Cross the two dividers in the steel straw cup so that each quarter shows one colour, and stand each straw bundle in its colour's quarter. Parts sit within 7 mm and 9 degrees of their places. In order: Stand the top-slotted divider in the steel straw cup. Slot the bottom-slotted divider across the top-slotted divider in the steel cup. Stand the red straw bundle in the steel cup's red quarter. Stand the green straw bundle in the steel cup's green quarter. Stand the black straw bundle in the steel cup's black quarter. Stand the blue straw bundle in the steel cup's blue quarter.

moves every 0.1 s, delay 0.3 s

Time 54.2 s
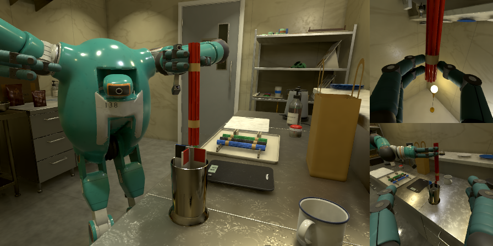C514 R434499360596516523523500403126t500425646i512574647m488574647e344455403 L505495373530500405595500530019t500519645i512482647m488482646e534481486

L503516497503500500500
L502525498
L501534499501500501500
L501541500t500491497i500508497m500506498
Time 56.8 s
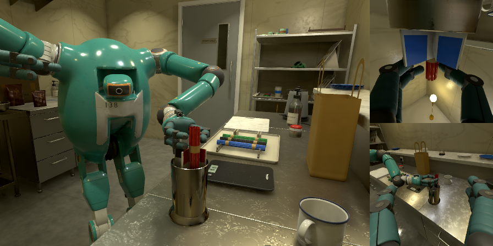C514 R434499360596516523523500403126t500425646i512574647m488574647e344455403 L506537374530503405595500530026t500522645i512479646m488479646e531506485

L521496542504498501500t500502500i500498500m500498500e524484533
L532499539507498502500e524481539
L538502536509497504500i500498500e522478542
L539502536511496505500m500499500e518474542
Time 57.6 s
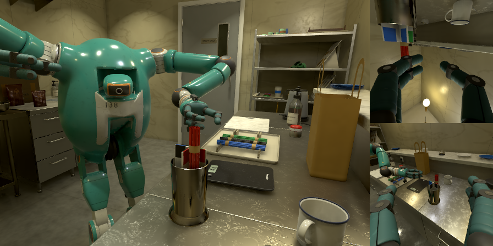C514 R434499360596516523523500403126t500425646i512574647m488574647e344455403 L521534406534518408594501535031t500525645i512477647m488477646e547494511

L536506538513495510500e500473542
L535505538512495510500e498474542
L534504538512495511500
L533505539512495512500
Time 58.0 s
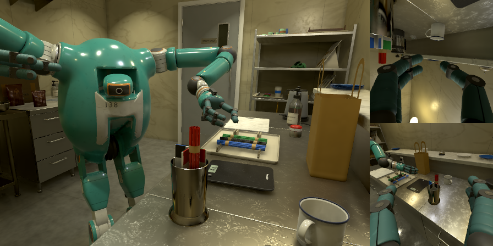C514 R434499360596516523523500403126t500425646i512574647m488574647e344455403 L537537422536540416591504541031t500525645i512476647m488476647e551482529

L533504540511494512500
L531506542511494512500
L530506542510494513500
L529505543509494514500
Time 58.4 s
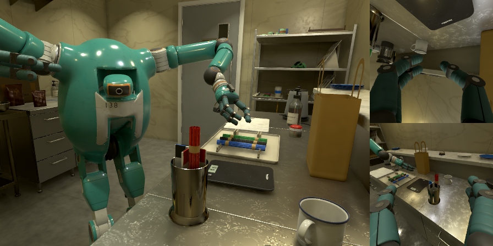C514 R434499360596516523523500403126t500425646i512574647m488574647e344455403 L552539439534560428586510549031t500525645i512476647m488476647e549471547

L528505544509493514500
L527506544509493515500
L525507545508493515500
L524507545507493516500
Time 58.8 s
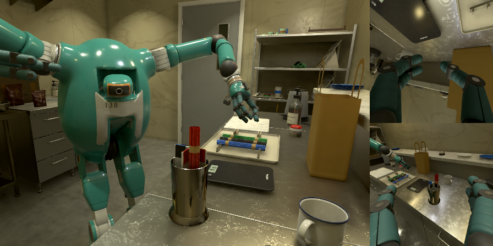C514 R434499360596516523523500403126t500425646i512574647m488574647e344455403 L565542458527576441579518559031t500525645i512476647m488476647e544466561

L523507546506493516500
L521507546506493516500
L520507546505493516500
L520509545504493516500
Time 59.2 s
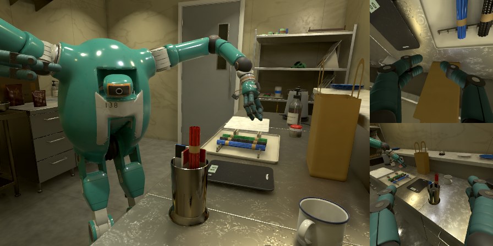C514 R434499360596516523523500403126t500425646i512574647m488574647e344455403 L576545478514587453567527570031t500525645i512476647m488476647e541466570

L520512545504492515500
L518519544503493514500
L516525540503494511500e507506489
L513532529502496507500e510508484
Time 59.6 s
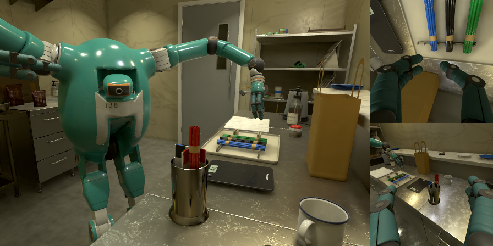C514 R434499360596516523523500403126t500425646i512574647m488574647e344455403 L585548498497592460551536578031t500525645i512476647m488476647e539467573

L510533515501498504500e512511483
Re498502500 L505530506501499502500e509514488
L502519500
L500509499
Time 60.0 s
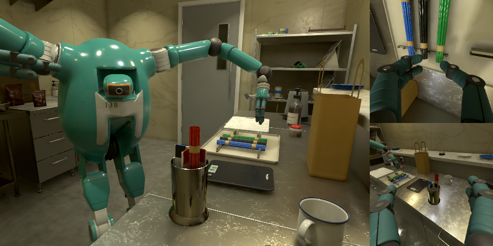C514 R434499360596516523523500403126t500425646i512574647m488574647e344455403 L592558515485592463537540584031t500525645i512476647m488476647e542470569

hold
hold
hold
L500507496500500501500
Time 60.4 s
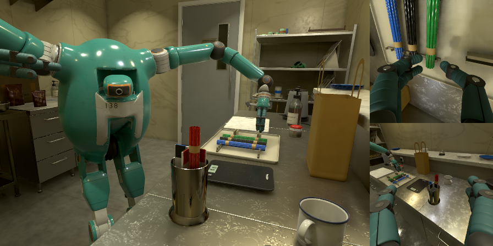C514 R434499360596516523523500403126t500425646i512574647m488574647e343456403 L593568516484592463536540584031t500525645i512476647m488476647e545474565

L499515492e504510493
L498520490500500501500e504514494
L498520491e503513495
L497518493e503511495
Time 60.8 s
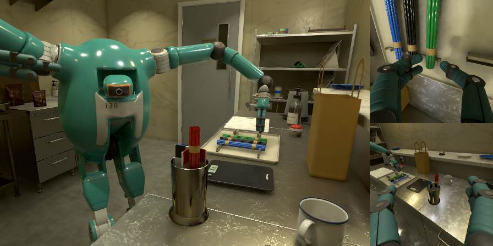C514 R434499360596516523523500403126t500425646i512574647m488574647e343456403 L593569515484591463536540584031t500525645i512476647m488476647e545475564

L498511495e502508498
L499507497e501506499
Le501504500
L500501500
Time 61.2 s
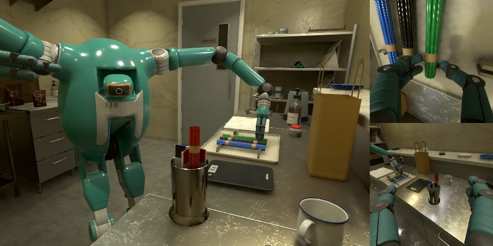C514 R434499360596516523523500403126t500425646i512574647m488574647e344455403 L592577512482591463535541584031t500525645i512476647m488476647e547481561

L499501500
L500499499500500500500
Lt500496500i500504500m500504500
Lt500489500i500512500m500512500
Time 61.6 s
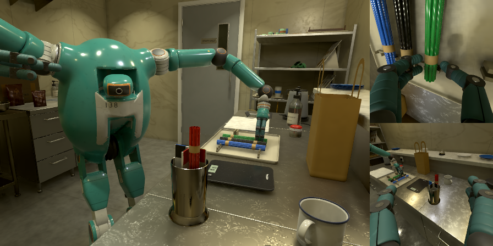C514 R434499360596516523523500403126t500425646i512574647m488574647e344456403 L591579511483591463535541584031t500525645i512476647m488476647e547483561

Lt500497500i500502500m500502500
Lt500498500i500502500m500502500
Lt500497499i500502499m500503499
Lt500492497i500506498m500506498
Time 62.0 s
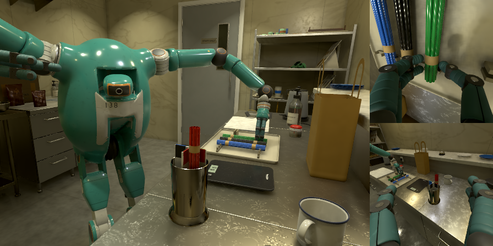C514 R434499360596516523523500403126t500425646i512574647m488574647e343455403 L591579511483591463535541584023t500521645i512480647m488480647e547482561

Lt500489496i500509497m500509497
hold
L500499500t500491497
L500491501
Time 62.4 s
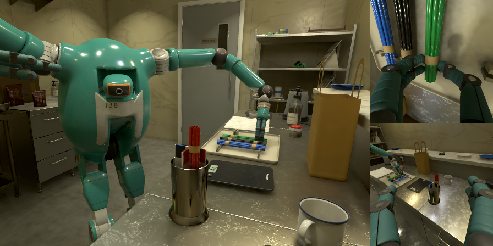C514 R434499360596516523523500403126t500425646i512574647m488574647e344455403 L591579511483591463535541584020t500519645i512481647m488481647e547482561

L500481500
L499469498
L497460495500501499500
L497453491499503496500
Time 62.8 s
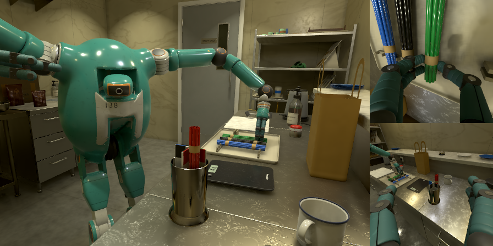C514 R434499360596516523523500403126t500425646i512574647m488574647e344456403 L591578511482591463535541584019t500518645i512482646m488482646e547482562

L495450486499505493500
L493450481498507490500
L492452476497509487500
L491455472496509486500
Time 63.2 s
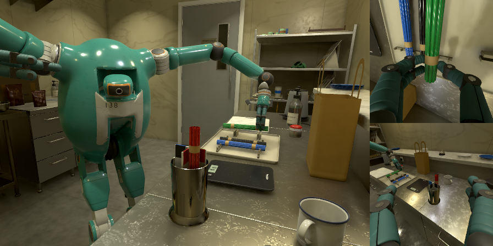C514 R434499360596516523523500403126t500425646i512574647m488574647e343455403 L591561509485592463538540583019t500518645i512482646m488482646e544474567

L490457470496509486500
L489459468495509485500
L488460465494509485500
L487462464493509486500
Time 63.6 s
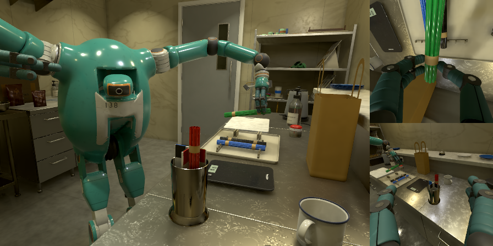C514 R434499360596516523523500403126t500425646i512574647m488574647e344455403 L588540499497592460555535576019t500518645i512482646m488482646e539467574

L486463464493509487500
L485464464492509487500
L485465464491508487500
L484466462490508487500
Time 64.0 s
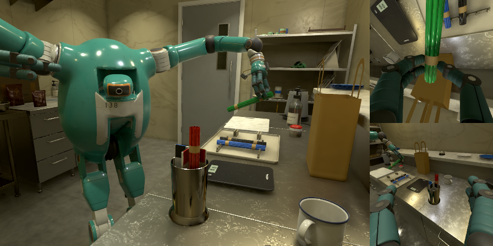C514 R434499360596516523523500403126t500425646i512574647m488574647e344455403 L583523484511587452571527565019t500518645i512482646m488482646e537465575

L483468461490508487500
L482471460490508488500
L480475459489507489500e506497485
L478478458488507489500e506495483
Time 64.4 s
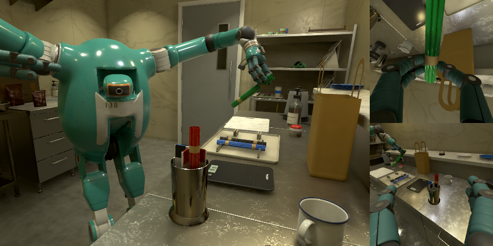C514 R434499360596516523523500403126t500425646i512574647m488574647e344455403 L577507467521577439583519552019t500518645i512482646m488482646e538464573

L476480457488507490500
L474484457488507491500
L473486457487507491500
L472488458487507492500
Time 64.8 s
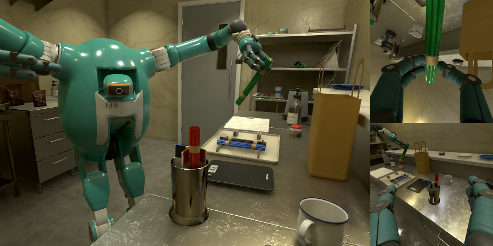C514 R434499360596516523523500403126t500425646i512574647m488574647e344455403 L568495449526561425591511540019t500518645i512482646m488482646e541463567

L471490458487507493500
L469491459486507493500
L468493459486506494500
L468494459486506495500
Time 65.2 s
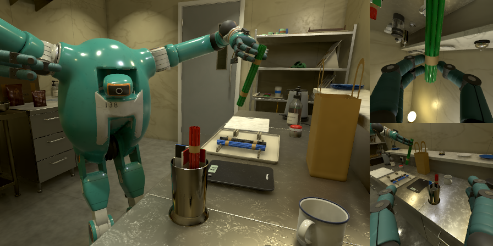C514 R434499360596516523523500403126t500425646i512574647m488574647e344455403 L556489430524543413596505529019t500518645i512482646m488482646e545463556

L467495460485506495500
L465496462486505496500e505530458
L463497464488504497500
L460497465491504498500
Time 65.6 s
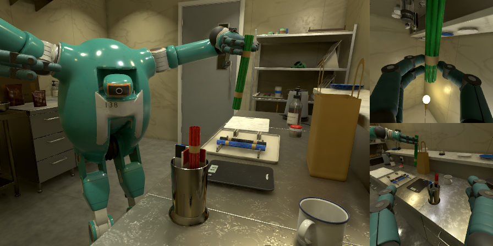C514 R434499360596516523523500403126t500425646i512574647m488574647e344455403 L542485412518522404598502518019t500518645i512482646m488482646e549471540

L460499465494503499500
L466498466496502499500
L474499467
L483499474499500500500
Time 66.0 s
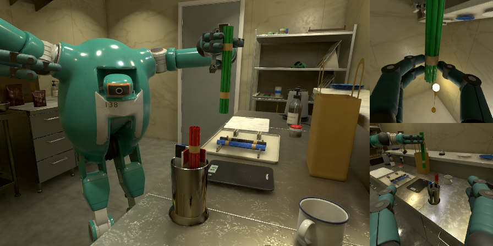C514 R434499360596516523523500403126t500425646i512574647m488574647e344455403 L525483396511505401599501511019t500518645i512482646m488482646e550483522

L489500482
L494500491
hold
hold
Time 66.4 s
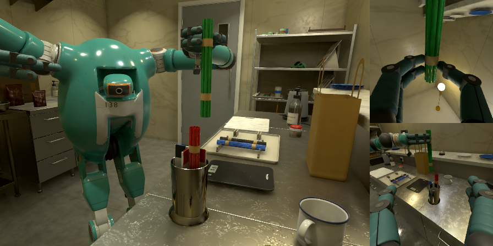C514 R434499360596516523523500403126t500425646i512574647m488574647e344455403 L513482382510501400600500510019t500518645i512482646m488482646e545488505

hold
L500507501
L500515502
L500524501e501514501
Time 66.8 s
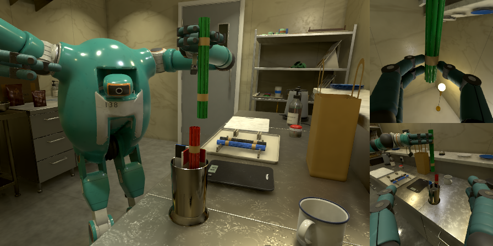C514 R434499360596516523523500403126t500425646i512574647m488574647e344455403 L512482380510500400600500510019t500518645i512482646m488482646e544488502

L500530500501500500500e500518501
L499534500e499524501
L500533500e498526502
L502536501499500501500e497530504
